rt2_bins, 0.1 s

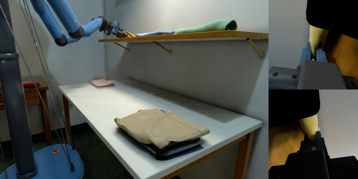R 724 92 453, 93 0 -36, 36 0 93, 14. L 723 218 454, 93 0 -36, -36 0 -93, 14. Base. Camera -46 -1278 350, 52 82 -25, 84 -54 0

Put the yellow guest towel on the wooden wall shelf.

0 127 128 128 128 128 128 175 128 128 128 128 128 128 189 128 128 128
